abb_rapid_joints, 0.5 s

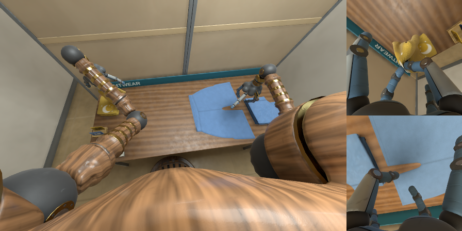R joints 88 53 -83 90 53 -96 -33, 548 -657 189, 0 0 -100, 87 50 0, 45, tips 0 -33 179, 146 0 157, 0 32 179, -146 0 158. L joints -24 41 50 105 -27 -115 -40, 725 364 345, 25 0 -97, -97 4 -25, 0, tips 0 12 174, 116 0 177, 3 -7 173, -116 0 177. Torso joints 545. Base. Camera 100 -12 969, 44 -7 -89, -16 -99 0
T_ROB_R: MoveAbsJ [88.3,53.0,-82.5,89.6,52.5,-95.6,-32.7], vmax, fine, tool0;
T_ROB_R: g_MoveTo 45.5;
T_ROB_R: Set_thumb [0.0,-32.7,179.1];
T_ROB_R: Set_index [146.1,0.0,157.2];
T_ROB_R: Set_middle [-0.1,32.4,178.7];
T_ROB_R: Set_ring [-145.5,0.0,157.8];
T_ROB_L: MoveAbsJ [-24.3,40.6,50.5,105.0,-27.1,-115.5,-40.4], vmax, fine, tool0;
T_ROB_L: g_MoveTo 0.0;
T_ROB_L: Set_thumb [0.0,12.4,174.2];
T_ROB_L: Set_index [115.9,0.0,177.3];
T_ROB_L: Set_middle [2.6,-7.1,172.5];
T_ROB_L: Set_ring [-115.8,0.0,176.9];
Set_torso [545.2];
Set_base [0.0,0.0,0.0];

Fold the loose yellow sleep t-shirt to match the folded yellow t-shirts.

T_ROB_R: MoveAbsJ [88.2,53.0,-82.5,89.7,52.5,-95.7,-32.6], vmax, fine, tool0;
T_ROB_R: g_MoveTo 46.0;
T_ROB_R: Set_thumb [0.0,-32.9,179.2];
T_ROB_R: Set_index [146.3,0.0,157.0];
T_ROB_R: Set_middle [-0.1,32.9,178.9];
T_ROB_R: Set_ring [-145.5,0.0,158.2];
T_ROB_L: MoveAbsJ [-40.0,40.6,62.4,115.2,-33.3,-115.7,-42.6], vmax, fine, tool0;
T_ROB_L: Set_thumb [0.0,-6.4,161.0];
T_ROB_L: Set_index [115.6,0.0,177.4];
T_ROB_L: Set_middle [0.2,19.2,151.5];
T_ROB_L: Set_ring [-116.2,0.0,176.8];
Set_base [0.0,0.1,0.0];
